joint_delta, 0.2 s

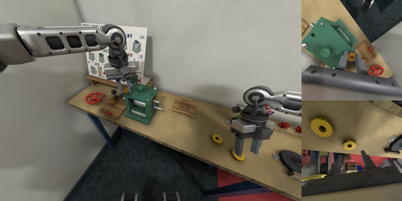R joints 91 77 -109 116 -82 99 33, 255 -358 897, -50 -5 -86, 11 -99 0, 55. L joints 103 28 -100 88 -78 87 -109, 483 109 1007, 0 0 -100, -21 98 0, 25. Torso joints 414. Base. Camera 122 -1 1291, 72 -1 -70, -1 -100 0

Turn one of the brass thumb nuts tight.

R501500500501500501501500 L484504523500485515202490 B500500500
